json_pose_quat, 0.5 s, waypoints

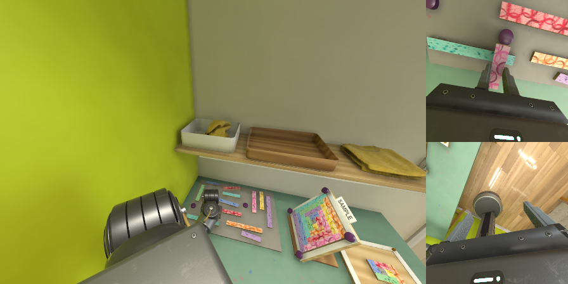R 457 -280 454, 0 0 -100, 0 -100 0, 110. L 337 533 69, 4 7 -100, 71 -70 -2, 25. Base. Head 61 28. Camera 95 80 851, 43 77 -47, 87 -49 0
{"right": {"position": [0.457, -0.280, 0.454], "rotation": [0.000, 1.000, 0.000, 0.000], "gripper": 0.110}, "left": {"position": [0.337, 0.533, 0.069], "rotation": [0.024, -0.922, -0.385, -0.030], "gripper": 0.025}, "base": [0.000, 0.000, 0.000], "head": [1.063, 0.488]}

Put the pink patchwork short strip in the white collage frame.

{"left": {"position": [0.305, 0.334, 0.069], "rotation": [-0.003, -0.841, -0.540, -0.032], "gripper": 0.018}, "head": [1.061, 0.490]}
